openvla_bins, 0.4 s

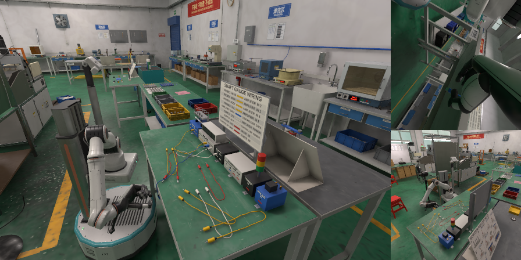R -243 390 1114, 95 6 31, -26 -41 87, 12, tips 24 42 155, 25 91 157, 9 62 106, -14 57 94, -30 55 84. Base. Camera 1554, 0 -91 -42

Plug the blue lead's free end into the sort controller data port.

139 130 127 138 123 88 24 128 128 128 128 128 128 128 128 128 128 128 128 128 128 128 128 128 128
